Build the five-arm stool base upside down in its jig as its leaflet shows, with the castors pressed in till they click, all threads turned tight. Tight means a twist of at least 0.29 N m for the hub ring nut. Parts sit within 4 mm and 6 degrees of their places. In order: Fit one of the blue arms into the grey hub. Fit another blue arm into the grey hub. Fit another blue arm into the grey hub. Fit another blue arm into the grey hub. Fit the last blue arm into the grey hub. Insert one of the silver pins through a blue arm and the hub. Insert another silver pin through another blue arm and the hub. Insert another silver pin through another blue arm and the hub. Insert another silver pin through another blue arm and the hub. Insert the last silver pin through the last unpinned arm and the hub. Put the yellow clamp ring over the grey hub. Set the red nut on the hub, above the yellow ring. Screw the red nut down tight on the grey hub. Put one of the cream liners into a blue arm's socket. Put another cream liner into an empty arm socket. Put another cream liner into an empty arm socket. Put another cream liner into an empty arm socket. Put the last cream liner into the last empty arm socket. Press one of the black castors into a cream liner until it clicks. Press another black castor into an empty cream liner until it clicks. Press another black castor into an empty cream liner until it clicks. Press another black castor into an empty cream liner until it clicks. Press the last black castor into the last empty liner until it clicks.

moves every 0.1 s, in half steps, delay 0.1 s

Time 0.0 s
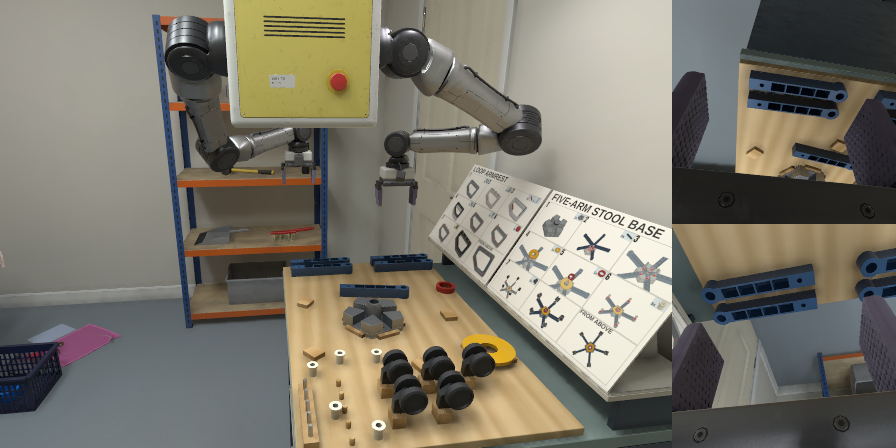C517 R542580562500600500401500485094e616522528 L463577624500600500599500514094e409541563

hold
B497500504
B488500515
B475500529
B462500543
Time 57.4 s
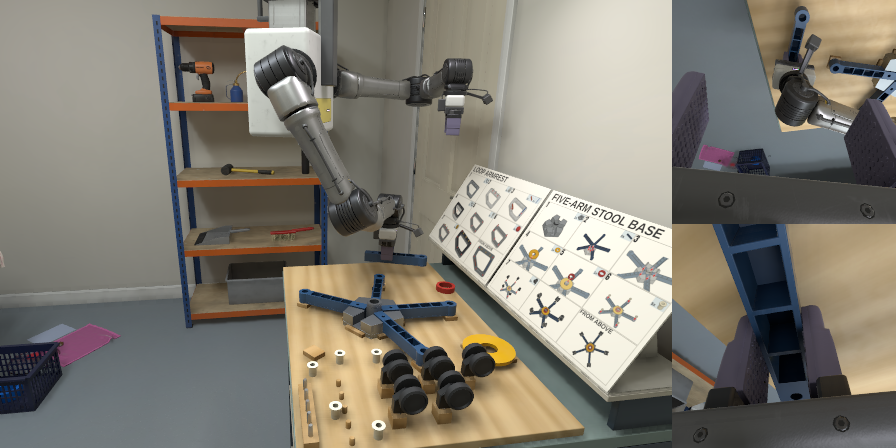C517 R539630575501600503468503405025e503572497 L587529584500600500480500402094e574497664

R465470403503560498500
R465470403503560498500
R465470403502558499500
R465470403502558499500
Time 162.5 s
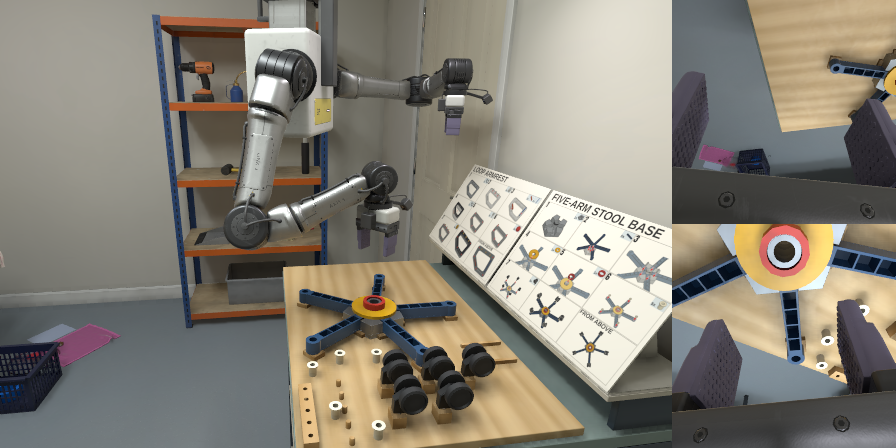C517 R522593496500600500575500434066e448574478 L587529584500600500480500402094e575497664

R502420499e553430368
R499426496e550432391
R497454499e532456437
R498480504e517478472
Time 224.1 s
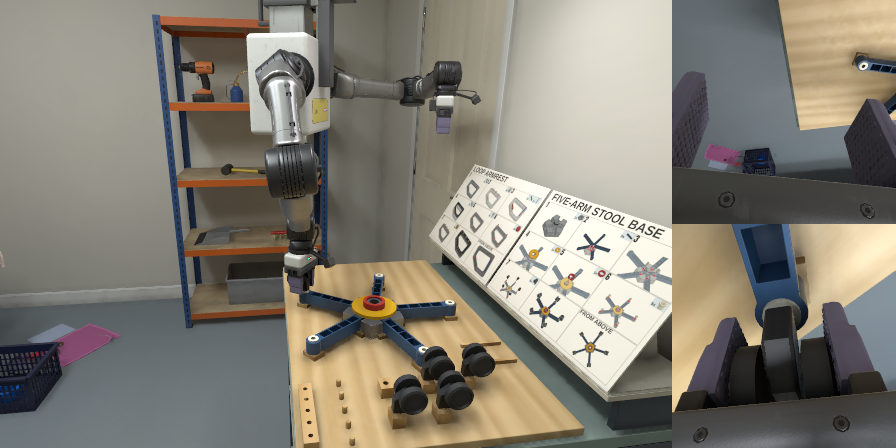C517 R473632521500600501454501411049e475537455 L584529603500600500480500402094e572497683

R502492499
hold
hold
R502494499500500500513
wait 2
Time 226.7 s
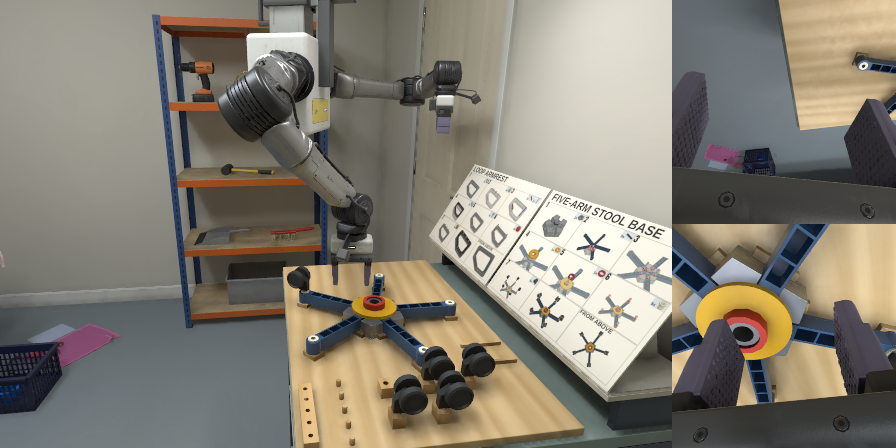C517 R510609476501600498401501516062e462506442 L584529603500600500480500402094e572497683

R564508420498564501500
R567508421498564501500
R567510421498564501500
R567510421498564501500
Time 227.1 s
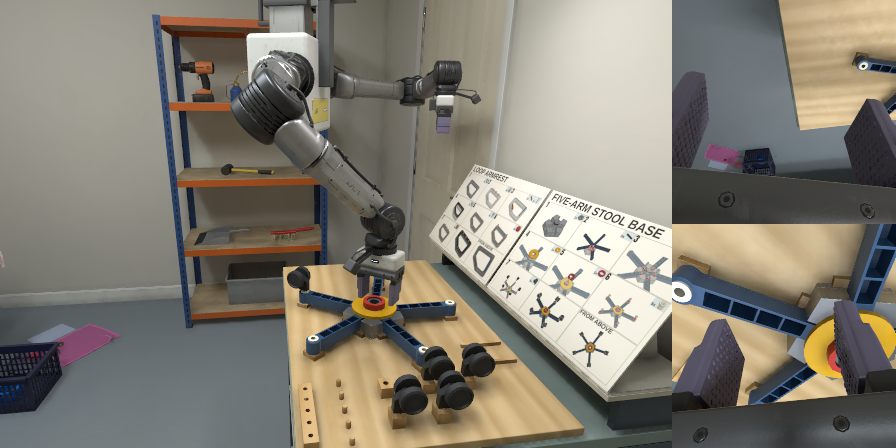C517 R525611459498600498421500561062e469508443 L584529603500600500480500402094e572497683

R564512420498564501500
R564514420498564501500
R564518420498564501500
R562520424498560501500
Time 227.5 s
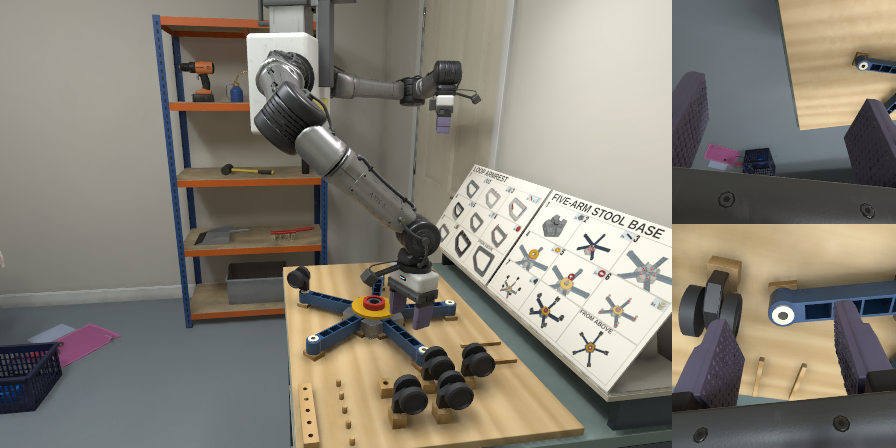C517 R539614441496600499459499591062e479514446 L584529603500600500480500402094e572497683

R549524440499548498500
R532528459499534498500
R514526478498518501500
R506522494e518510512
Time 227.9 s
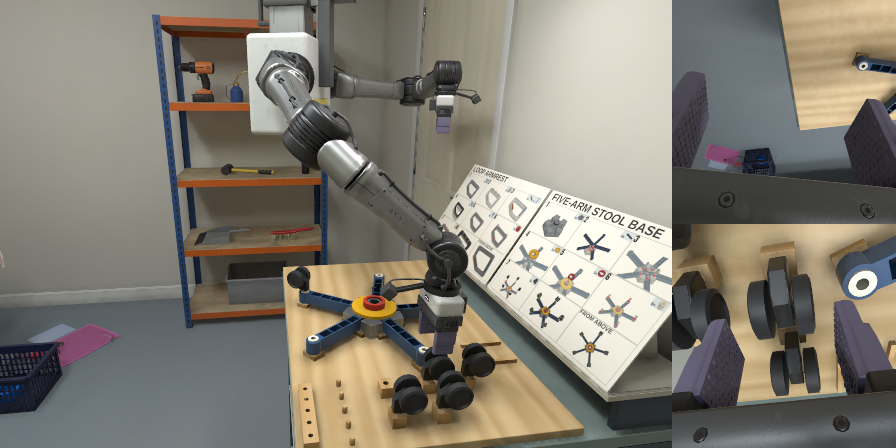C517 R547619431496600500485499599062e489521451 L584529603500600500480500402094e572497683

hold
R500504500
hold
hold
R498512501
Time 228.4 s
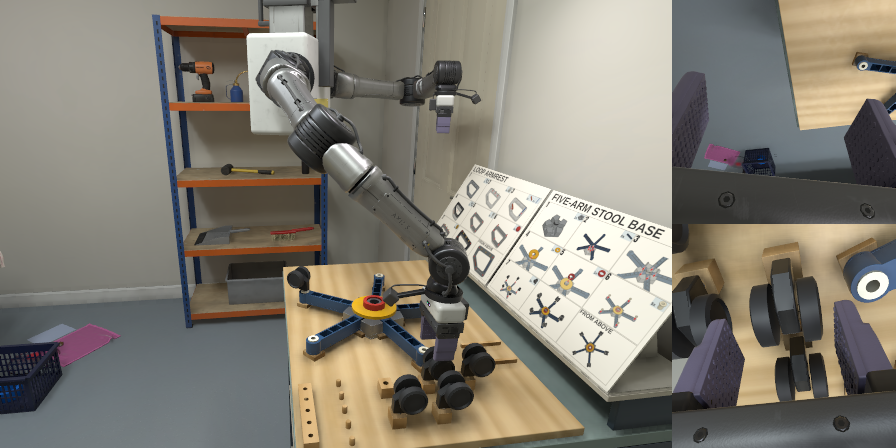C517 R547621431496600500485500599062e490521451 L584529603500600500480500402094e572497683

R498524501
R498538501
R497546499
R496550501
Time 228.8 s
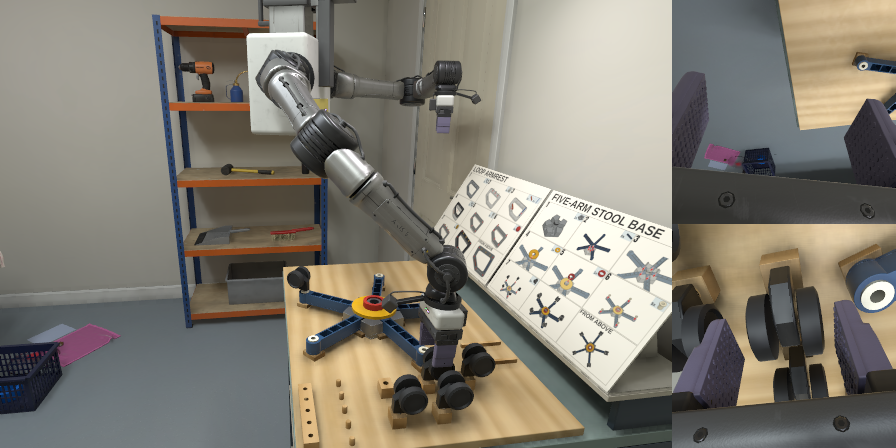C517 R547627431496600500485500599062e493527455 L584529603500600500480500402094e572497683

R498548501
R500540500
R499530498
R499516498
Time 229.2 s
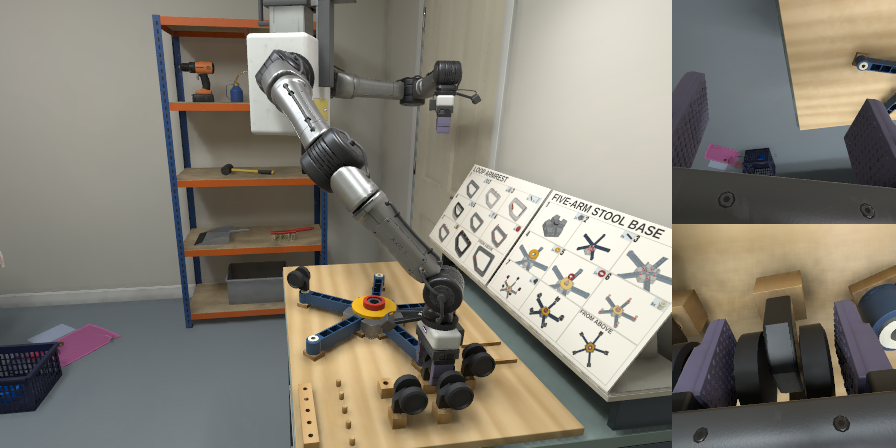C517 R546636431496600500485500599062e496535460 L584529603500600500480500402094e572497683

hold
hold
hold
R500500500500502500460
R500500500500502500460
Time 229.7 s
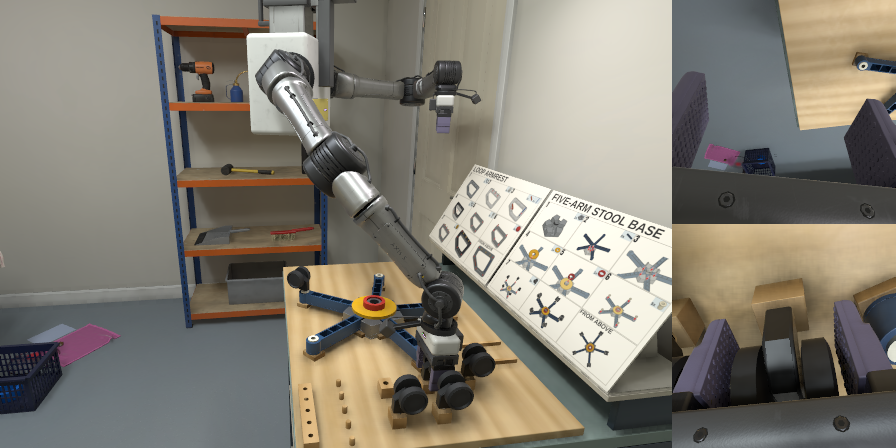C517 R546638431496600500485500599062e496535461 L584529603500600500480500402094e572497683

R500500500500500500460
hold
R500500500500500500460
R500500500500500500460
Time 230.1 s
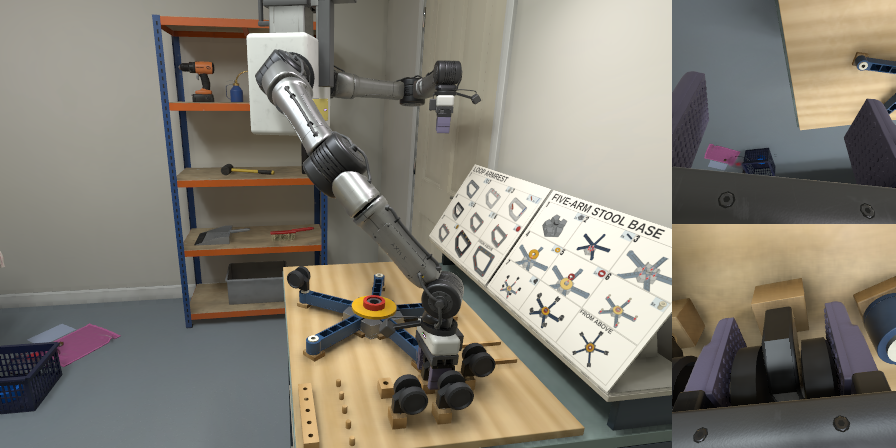C517 R546638431496600500486500599050e496535461 L584529603500600500480500402094e572497683

R500500500500500500490
R500500500500500500490
R500500500500500500490
R500498500
R500490500
R502476499
R502454499
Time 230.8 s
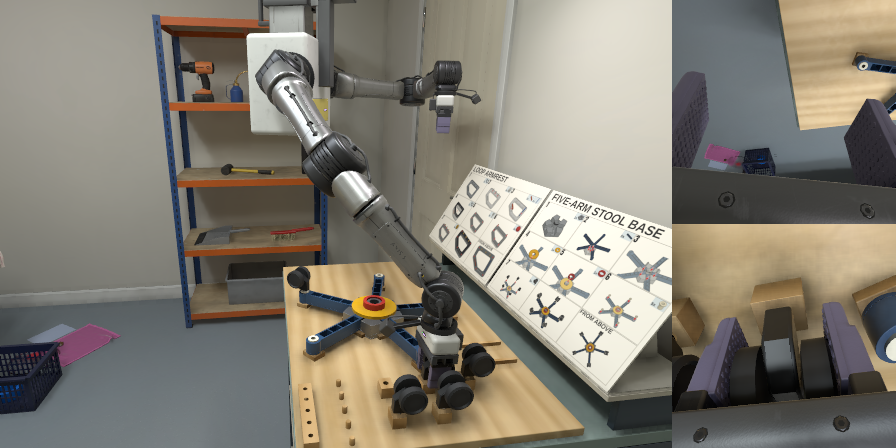C517 R546636431496600499486500599049e495533459 L584529603500600500480500402094e572497683

R501430502e474436457
R498414516500494500500
R495414539500488500500
R491434569502480499500
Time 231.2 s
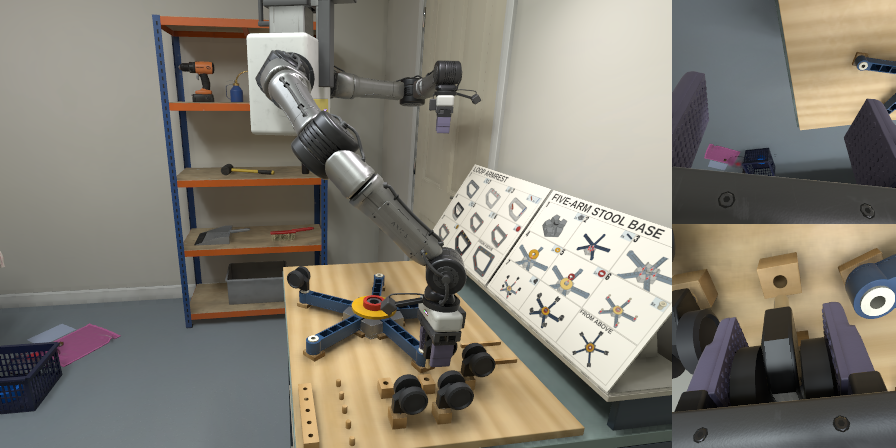C517 R546621434496600499483501598049e487519450 L584529603500600500480500402094e572497683

R488468593502472499500
R487492605502468499500
R486504608502468499500
R485506607500466500500e509500503
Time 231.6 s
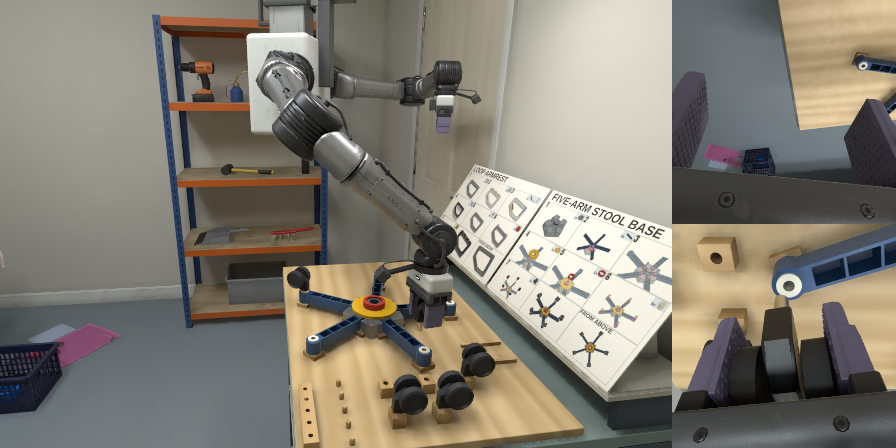C517 R544614454498600498463501593049e483515447 L584529603500600500480500402094e572497683

R485508607500466500500
R488506607502468499500
R485508609503468501500
R484508608503468501500
